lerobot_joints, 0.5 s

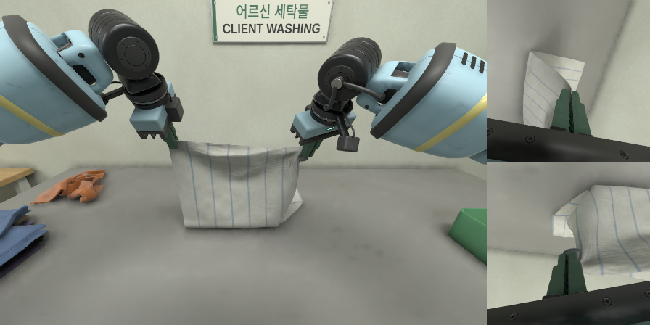R joints 141 28 -77 81 -105 93 -148, 667 -160 252, 54 0 -84, -29 94 -18, 2. L joints 143 28 -75 80 77 -96 -40, 657 165 281, 53 0 -85, 85 0 53, 2. Torso joints 278. Base. Head 0 24. Camera 245 0 413, 91 0 -41, 0 -100 0
{"right_j1.pos": 141.2, "right_j2.pos": 27.9, "right_j3.pos": -77.0, "right_j4.pos": 81.3, "right_j5.pos": -104.9, "right_j6.pos": 92.8, "right_j7.pos": -148.3, "right_grip.pos": 2, "left_j1.pos": 143.3, "left_j2.pos": 27.7, "left_j3.pos": -74.6, "left_j4.pos": 80.1, "left_j5.pos": 76.5, "left_j6.pos": -96.4, "left_j7.pos": -39.8, "left_grip.pos": 2, "t1.pos": 278.2, "forward.pos": 0.0, "left.pos": 0.0, "turn_left.pos": 0.0, "pan.pos": -0.1, "tilt.pos": 24.2}

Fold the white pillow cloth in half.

{"right_j1.pos": 138.1, "right_j2.pos": 33.9, "right_j3.pos": -76.9, "right_j4.pos": 95.3, "right_j5.pos": -103.6, "right_j6.pos": 94.5, "right_j7.pos": -140.5, "right_grip.pos": 2, "left_j1.pos": 139.5, "left_j2.pos": 33.1, "left_j3.pos": -73.7, "left_j4.pos": 94.5, "left_j5.pos": 78.0, "left_j6.pos": -98.5, "left_j7.pos": -31.0, "left_grip.pos": 0, "t1.pos": 278.1, "forward.pos": -0.1, "left.pos": 0.0, "turn_left.pos": 0.0, "pan.pos": -0.1, "tilt.pos": 24.2}
